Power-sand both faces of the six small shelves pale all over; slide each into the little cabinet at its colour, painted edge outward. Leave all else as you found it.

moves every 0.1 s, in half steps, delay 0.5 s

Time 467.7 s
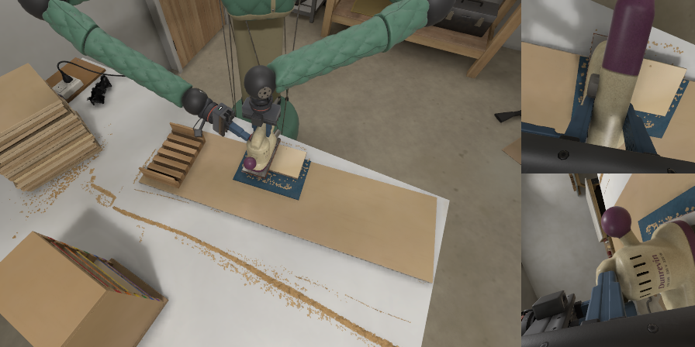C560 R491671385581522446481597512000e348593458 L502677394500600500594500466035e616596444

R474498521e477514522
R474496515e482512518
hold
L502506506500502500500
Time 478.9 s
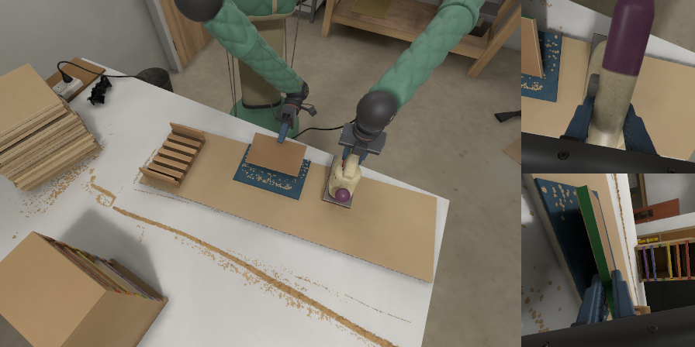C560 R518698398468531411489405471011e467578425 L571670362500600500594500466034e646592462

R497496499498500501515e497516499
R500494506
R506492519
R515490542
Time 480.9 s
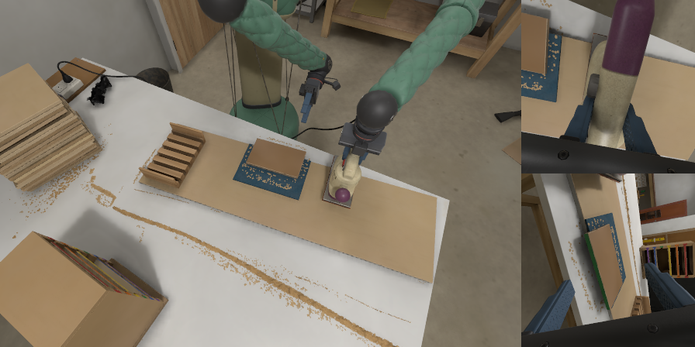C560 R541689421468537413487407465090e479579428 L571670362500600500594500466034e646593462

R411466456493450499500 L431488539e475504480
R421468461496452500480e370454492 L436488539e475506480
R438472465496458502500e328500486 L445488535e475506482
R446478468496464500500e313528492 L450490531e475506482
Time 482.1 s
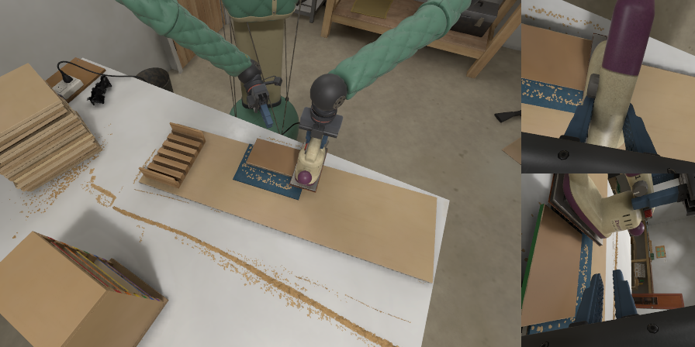C560 R508676400542529414512404473014e403561431 L541670379500600500594500466034e639592457

R543492461497480499500e479594502 L498520505e483520490
R544490476 L502514506e485516491
R541496490 L505508507e486518493
R531494492 Le486518493
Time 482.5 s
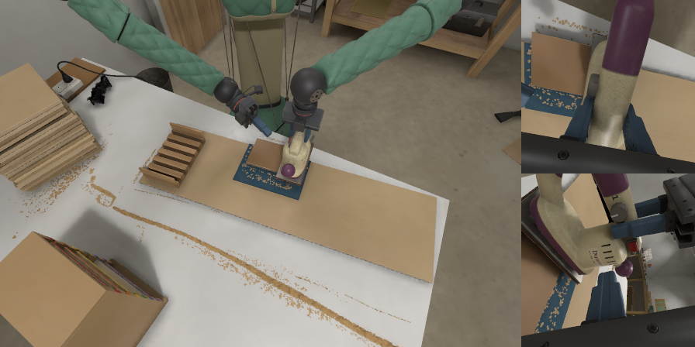C560 R510672388571524434517403482000e381570437 L532672385500600500594500466034e636593454

R517492493 L502510506
R509496494
R501496482
R500496474
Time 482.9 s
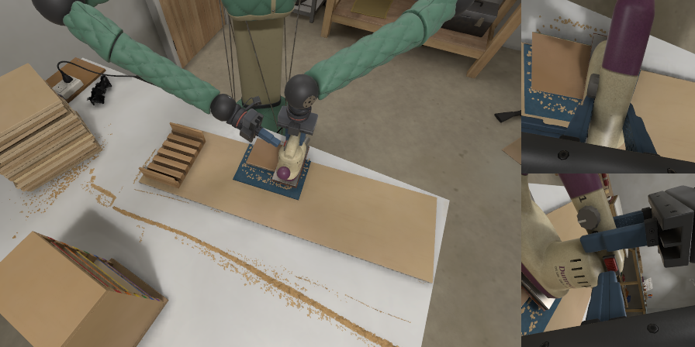C560 R518672378582522447519403488000e375586438 L529677385500600500594500466035e634596453

R503496480
R499496492
R481494501
R469496508
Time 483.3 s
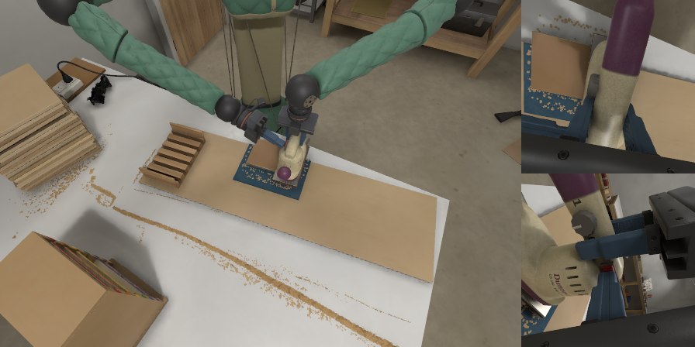C560 R520671377582523447519403488000e376586438 L530677385500600500594500467035e634596453

R476496510
hold
hold
hold
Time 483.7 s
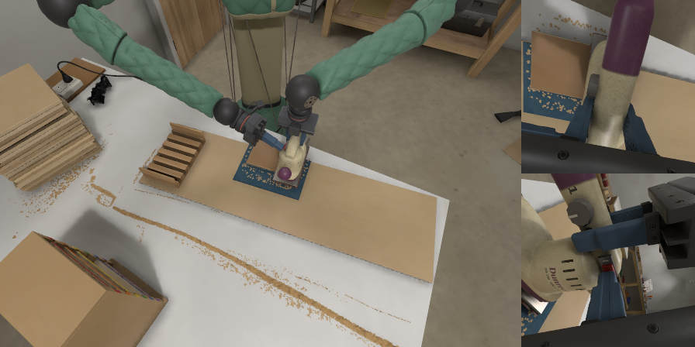C560 R519671375582522448519403488000e375587438 L530677385500600500594500467035e634596453

R501496502
hold
hold
hold
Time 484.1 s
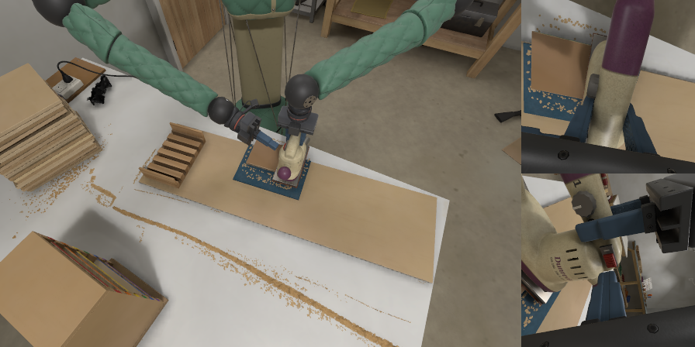C560 R514671376582522447518402488000e371587441 L530677385500600500594500467035e634596453

hold
hold
hold
hold
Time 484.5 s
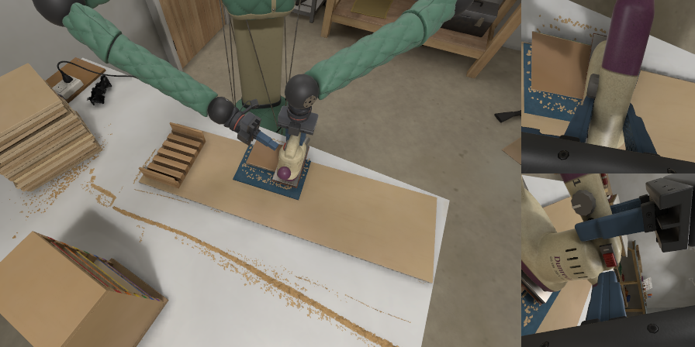C560 R514671375582522447518403488000e371587441 L529677385500600500594500466035e634596453

hold
hold
hold
hold
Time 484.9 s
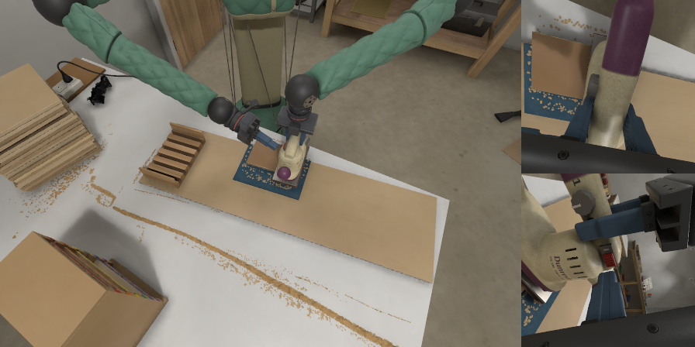C560 R514671375582522447518402488000e371587441 L529677385500600500594500466035e634596453

hold
hold
hold
hold
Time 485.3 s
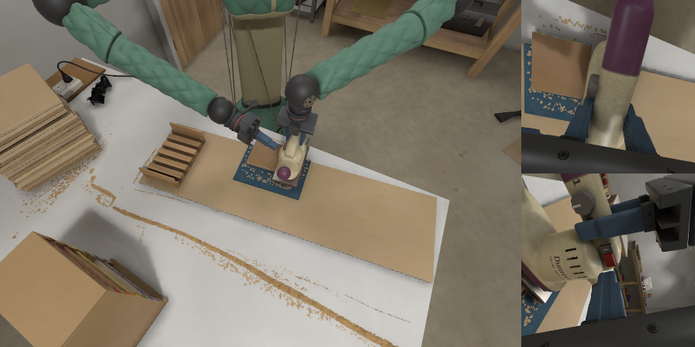C560 R514671375582522447518402488000e371587441 L529677385500600500594500466035e634596453

hold
hold
hold
hold
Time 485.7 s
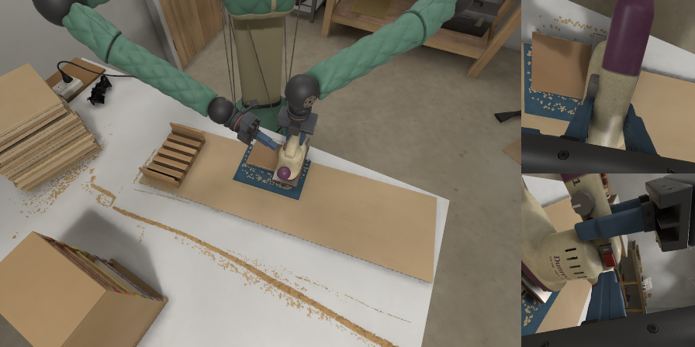C560 R514671375582522447518402488000e371587441 L529677385500600500594500466035e634596453

hold
hold
hold
hold
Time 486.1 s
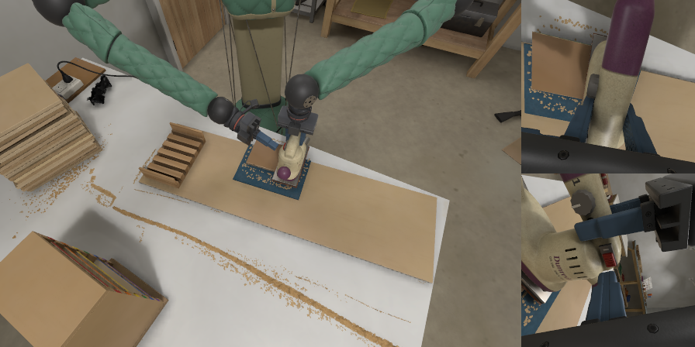C560 R514671375582522447518402488000e371587441 L529677385500600500594500466035e634596453

hold
R503498503
R505498502
hold
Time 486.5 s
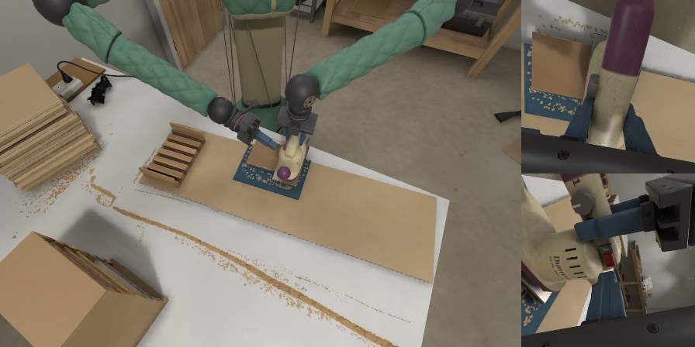C560 R514671375582522447518402488000e371587441 L529677385500600500594500466035e634596453

R503496503
hold
hold
hold
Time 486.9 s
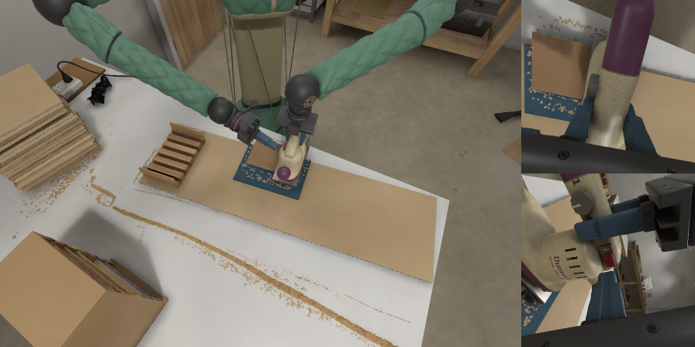C560 R514671375582522447518402488000e371587441 L529677385500600500594500466035e634596453

hold
hold
R500496504 L500508506
R496496506 L499508507
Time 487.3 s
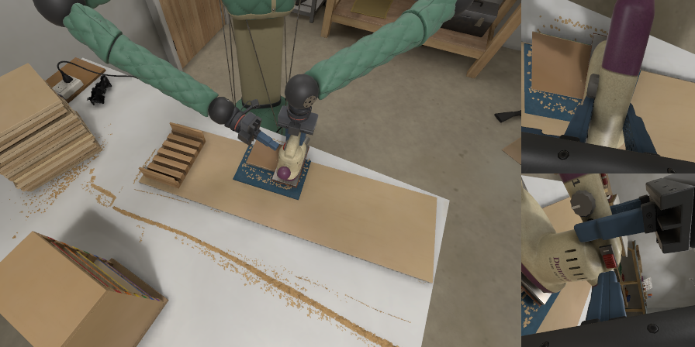C560 R515671375582522447518402488000e371587440 L529677385500600500594500466035e634596453

R491498506 L495510509
R490498506 L493510509
R491496506 L491510510
R491496506 L491510510
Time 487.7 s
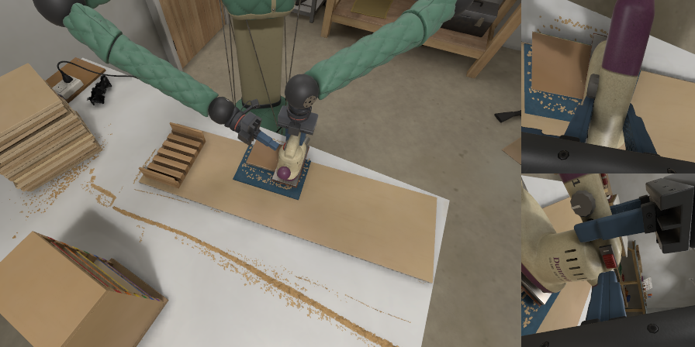C560 R515671375582522447518402488000e371587441 L529677385500600500594500466035e634596453

R492496507 L489510511
R492498507 L491508510
R492498507 L492508507
R492496507 L492508507
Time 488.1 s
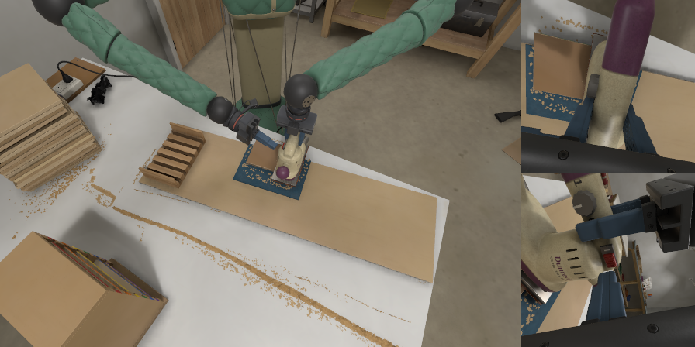C560 R513671376582522447518403488000e369588442 L528677386500600500594500466035e633596453

R491496506 L491508510
R491496506 L489508511
R492496507 L491508510
R492496507 L490508508
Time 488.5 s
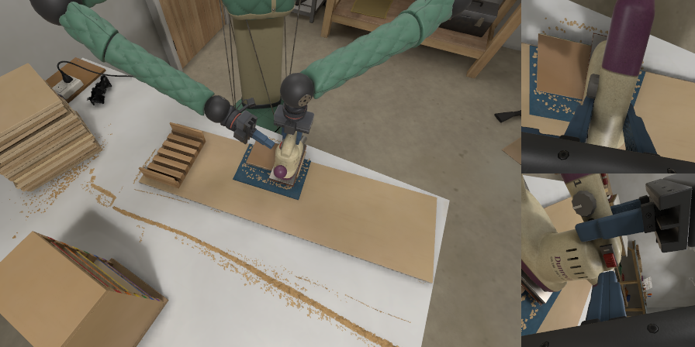C560 R511671377582522447518403488000e367588443 L526677386500600500594500466035e632596452

R493498505 L491508510
R493498505 L491508510
R492496507 L493508509
R492496507 L491508510
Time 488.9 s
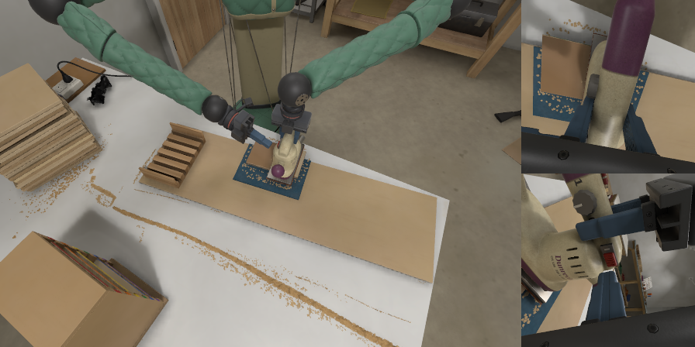C560 R509671378582522447518402488000e365588444 L524677387500600500594500466035e631596451

R491496506 L493508509
R492498507 L491508510
R492498507 L493508509
R494496507 L491508510
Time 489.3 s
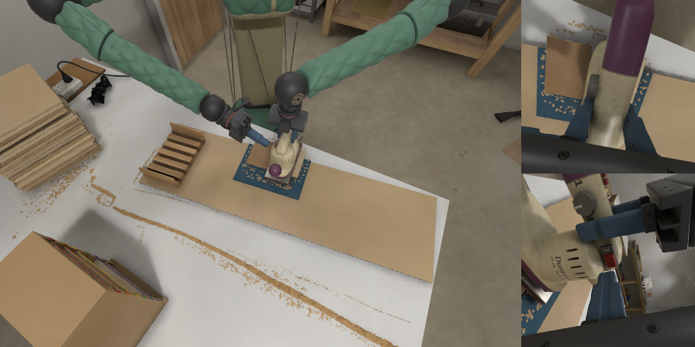C560 R507671379582522447518402488000e363588446 L522677388500600500594500466035e629597451

R494496507 L491508510
R492496507 L489508511
R492498507 L491508510
R491498506 L491508510
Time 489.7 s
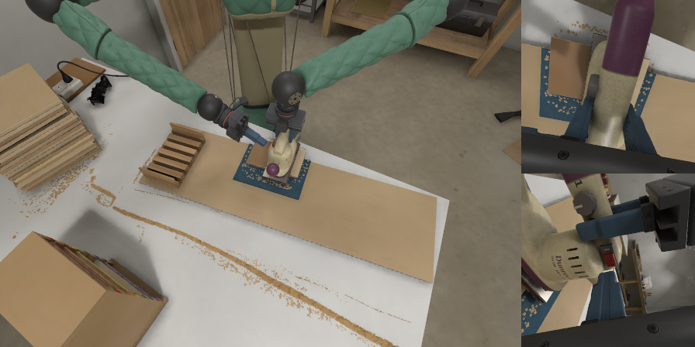C560 R505671379582522447518402488000e361589447 L521677388500600500594500466035e629597450

R493498505 L493508509
R494496507 L491508510
R494496507 L493508509
R492496507 L491508510
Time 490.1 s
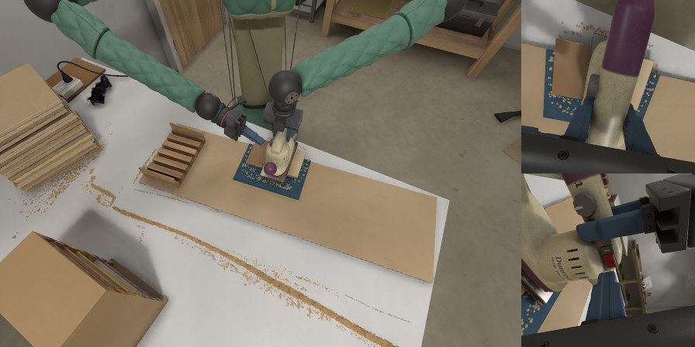C560 R503671380582522447518402488000e359589448 L519677389500600500594500466035e627597449

R492498507 L493508509
R492498507 L491508510
R491496506 L493508509
R493496505 L493508509
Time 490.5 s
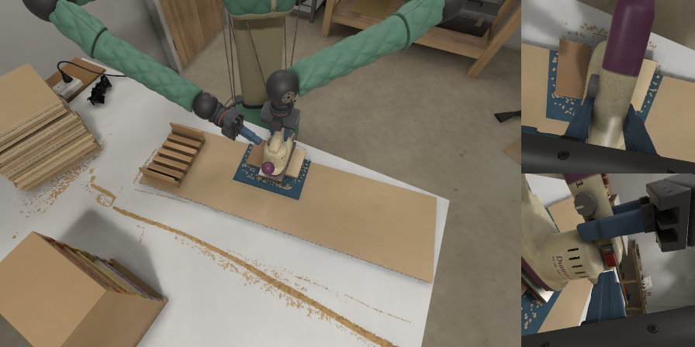C560 R501671381582522447518402488000e357589450 L516677390500600500594500466035e626597449

R494496507 L493508509
R494498507e500508500 L491508510
R492496507e500508500 L489508511
R492496507 L490508508
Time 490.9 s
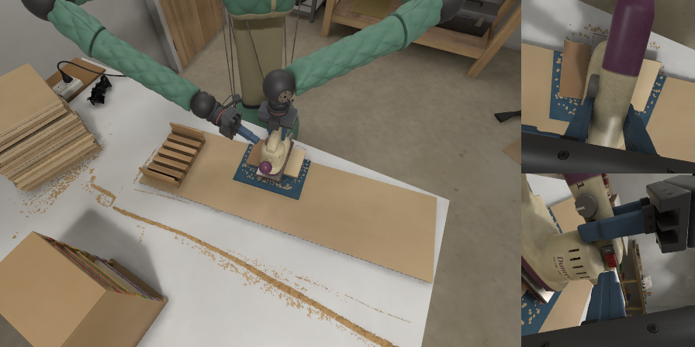C560 R498671382582522447518402488000e355590452 L514677391500600500594500466035e625597448

R492498507 L493508509
R494496507e490528508 L495508509
R494496507e487534512 L494508507e484516493
R492498507e487532512 L492508507e482514492
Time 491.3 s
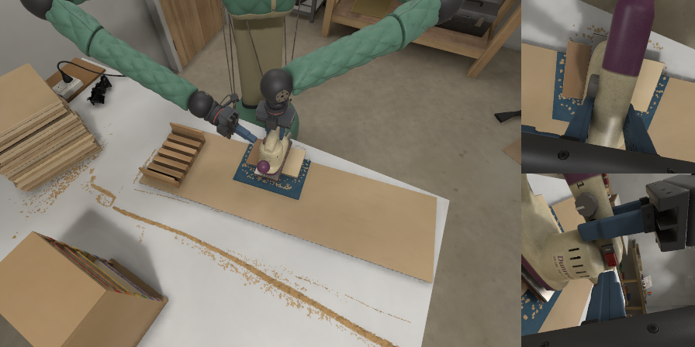C560 R497671383582522447518403488000e353589453 L513677391500600500594500466035e623597447

R493492505 L491508510e482512492
R492500507 L492508512e484514493
R493494505 L489508511e482514492
R494496507 L489508511e482514492
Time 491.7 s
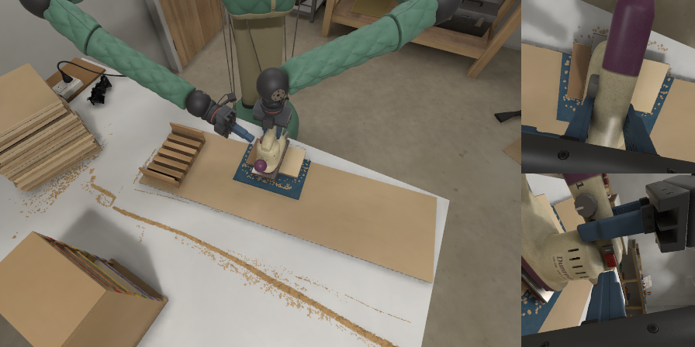C560 R495671384582522447518402488000e351591454 L511677392500600500594500466035e622598447

R494496507 L493508509e484514493
R494496507 L493508509e484514493
R492498507 L493508509e484514492
R492496507 L491508510e482514492
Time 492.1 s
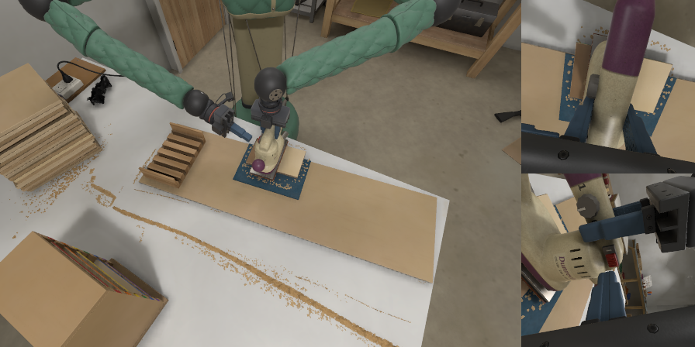C560 R493671384582522447518403488000e349593457 L509677392500600500594500466035e621598446

R492496507 L493508509e484516493
R494492507 L491508510e482512492
R493502509 L491508510e484516493
R493494505 L489508511e482514492
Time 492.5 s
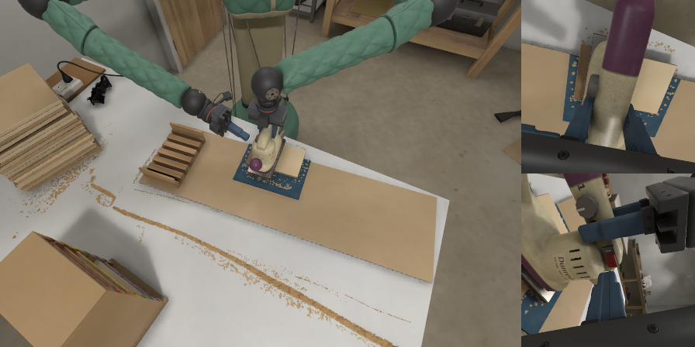C560 R490671385582522447518402488000e346594459 L506677393500600500594500466035e619598445

R493498505 L492508507e483514494
R494498507 L494508507e484514493
R496494506 L494508507e484512493
R495502509 L491508510e484516493
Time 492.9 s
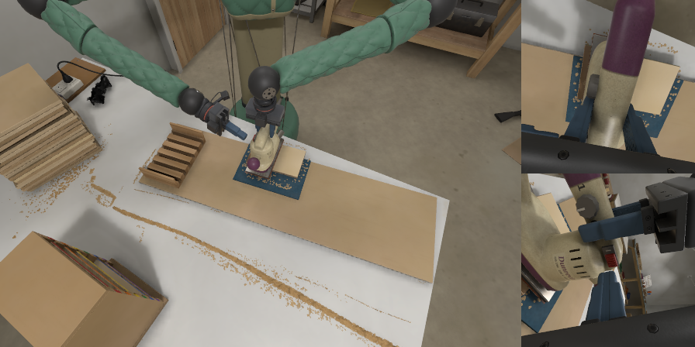C560 R488672386582522447518403488000e344594461 L505677394500600500594500466035e618598445

L491508510e483514494
L495508509e485514495
Le488514496
hold
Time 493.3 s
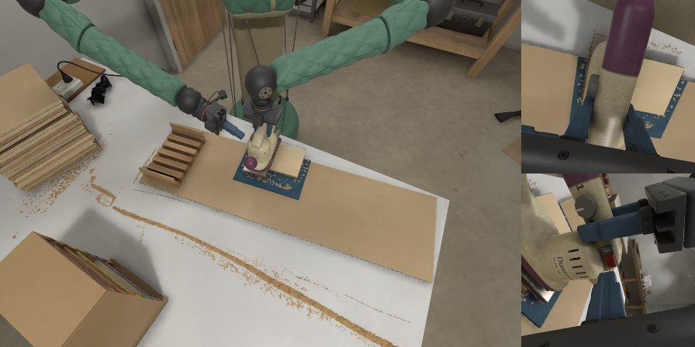C560 R486672387582522447518403488000e343595463 L503677395500600500594500466035e617598444

R503496503
hold
hold
hold
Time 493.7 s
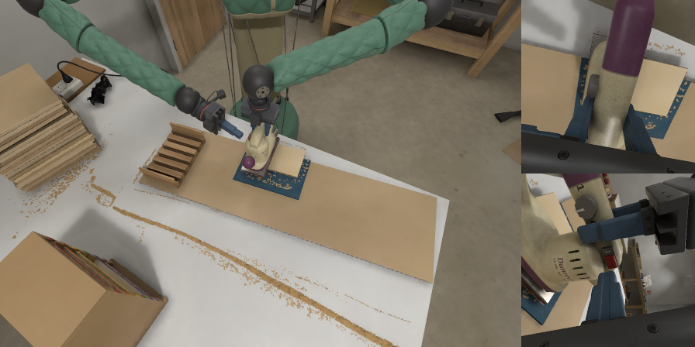C560 R485671387582522447518402488000e342594463 L501677395500600500594500466035e616598444

hold
hold
hold
hold
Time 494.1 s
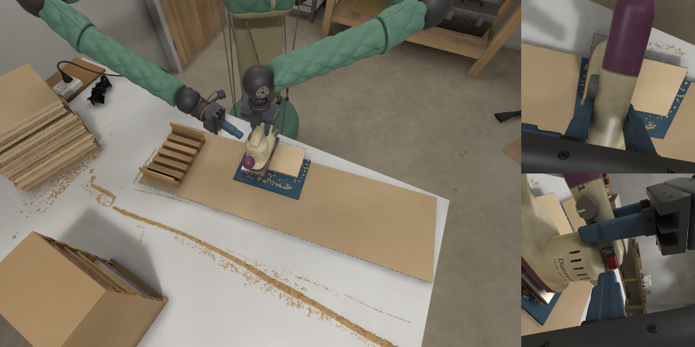C560 R486672387582522447518402488000e342594463 L501677395500600500594500466035e616598444

hold
hold
L502508506
hold
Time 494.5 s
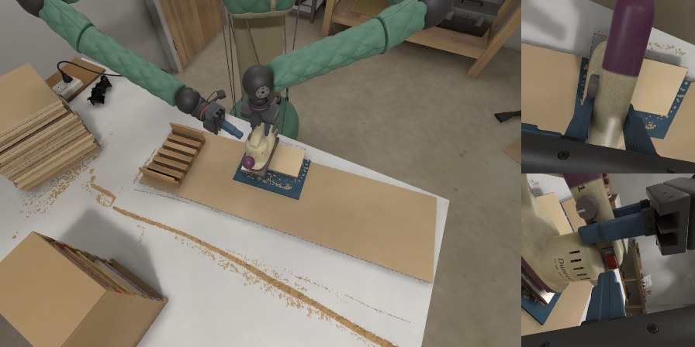C560 R485672387582522447518402488000e342594463 L501677395500600500594500466035e616598444

hold
hold
hold
hold
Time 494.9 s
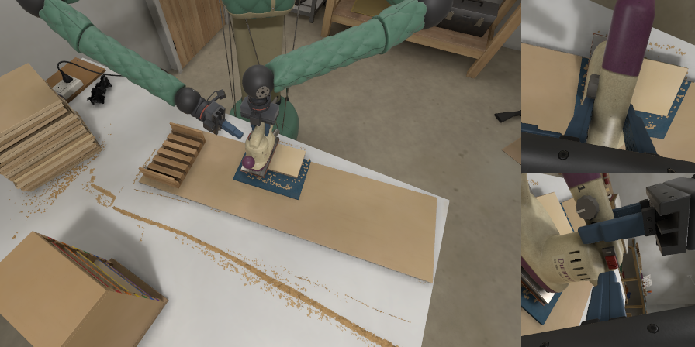C560 R486672387582522447518402488000e342594463 L501677395500600500594500466035e616598444

hold
hold
hold
hold
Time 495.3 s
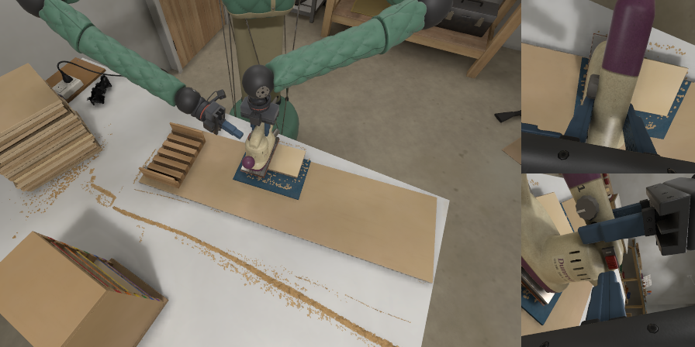C560 R486672387582522447518402488000e342594463 L501677395500600500594500466035e616598444

hold
R503496503
R509496501
R514496498
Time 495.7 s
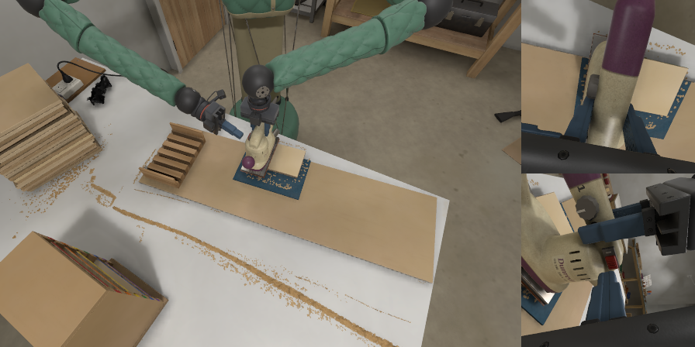C560 R486672387582522447518402488000e342594463 L501677395500600500594500466035e616598444

R520496496
R524496495
R526496494
R524496497
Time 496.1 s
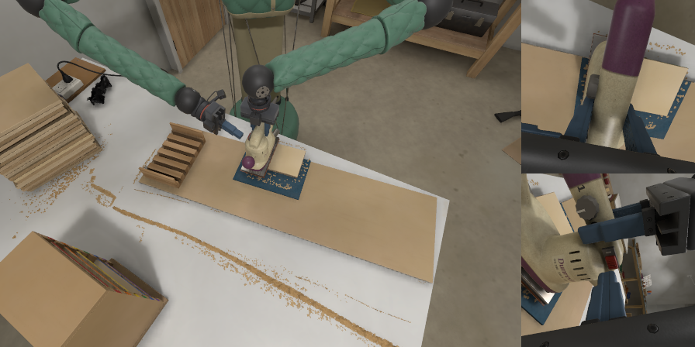C560 R486672387582522447518402488000e343594463 L501677395500600500594500466035e616598444

R517496500
R514496503
R516496513
R521496524500498500500
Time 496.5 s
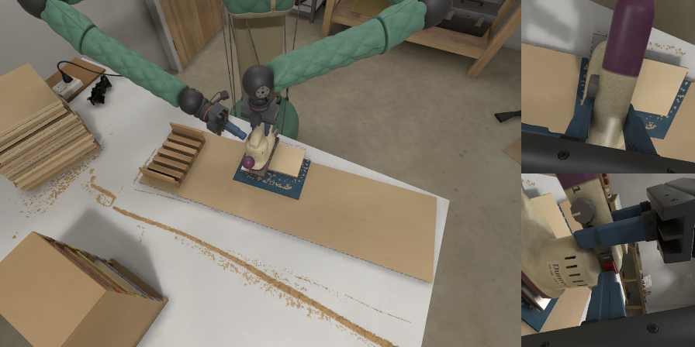C560 R490671386582522447518402488000e346594459 L501677395500600500594500466035e616598444

R519496520
R512496513
R493498516
R476498521
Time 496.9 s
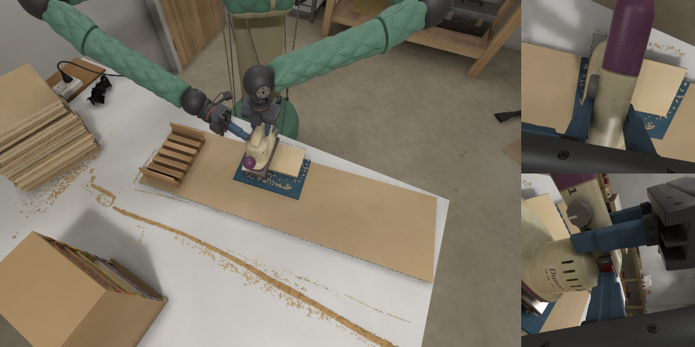C560 R491671386582522447518402487000e347593458 L501677395500600500594500467035e616598444

R476496514
hold
R502496504
hold
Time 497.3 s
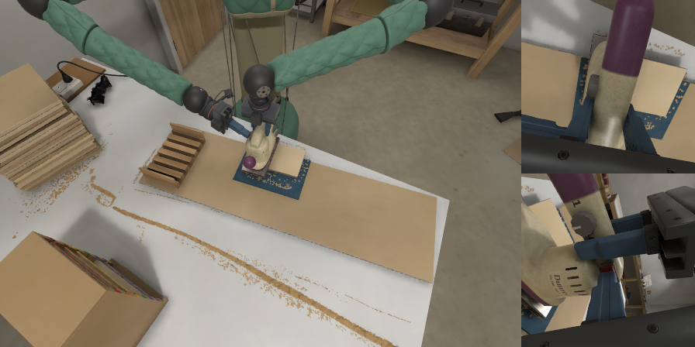C560 R491671388582522447518402487000e346593459 L502677396500600500594500467035e616598444

R504496505500502500510 L500506506
R505496511500506500506 L500500506
R504496520501514502507 L500492506
R503496533503526503500 L500476506
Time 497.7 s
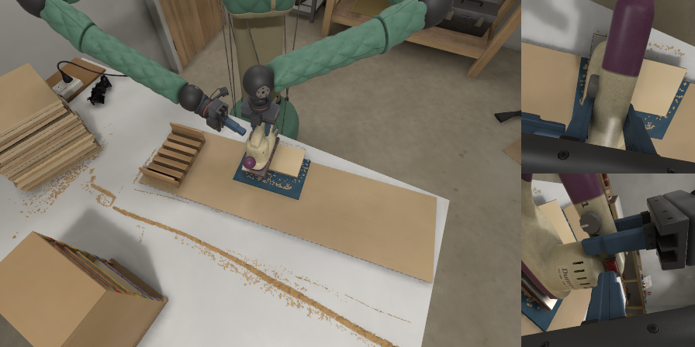C560 R488671391582522447518402488000e343594462 L501677395500600500594500467035e616598444

R504496546506538504511 L504460505
R504498557507544506500 L520452496
R503500561507548506509e561482447 L540454486
R508502557505548507500 L566468471
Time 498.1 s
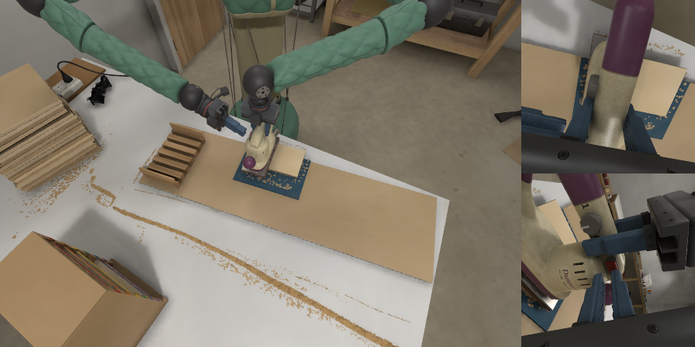C560 R488671391581522446518402487010e343593462 L501677395500600500594500467035e616598444

R517506553507548506511 L589478458
R538514545506546504500 L605488449
R558520537503544503513 L608488448
R584526531503546503500 L611488449
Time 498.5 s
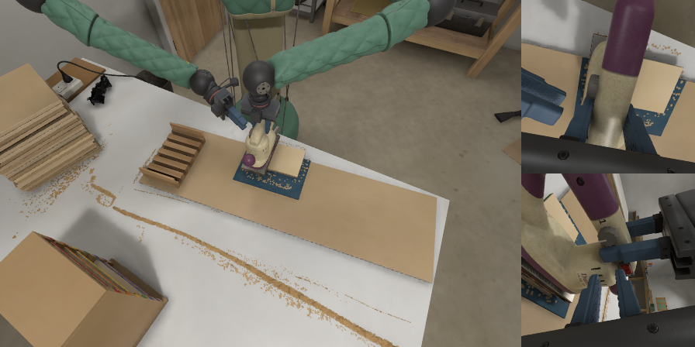C560 R488672401562527426516404478028e353584453 L504672395500600500594500466035e619595445

R601530526504546500513 L612486451e538498524
R609530525502544499500 L610486451e532496521
R609530525502542499513 L607486450
R609532525502544499500 L605486451
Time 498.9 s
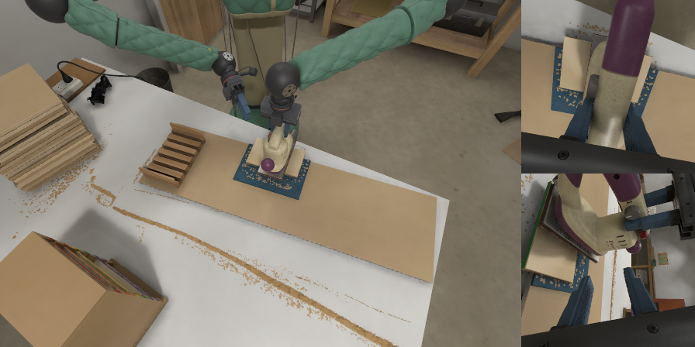C560 R493674411533533412510405469050e373593439 L522670385500600500594500466035e631594452

R602530523502540499509e659582494 L594486455
R580524522504530498500e653492483 L567486469
R546512514502518499500e635416478 L538486482
R526504507500514500500e604416484 L519488492
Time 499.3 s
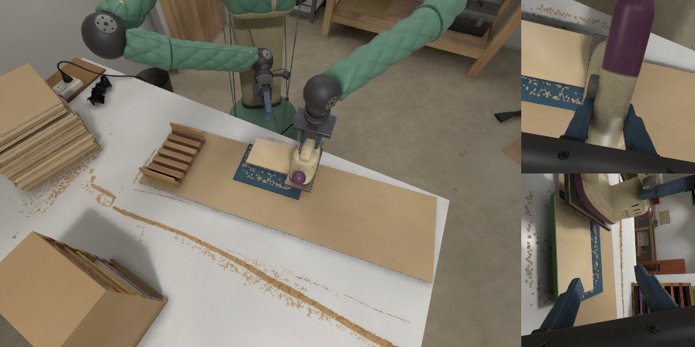C560 R511680415507535407502406465065e399608429 L543670375500600500594500465035e639593456

R522506506500512500500e578454496 L516486491
R523506508502512499500e572470501 L518486491
R525504507502512499503e564474504 L520486490
R521504509502510499500e550486506 L517490493
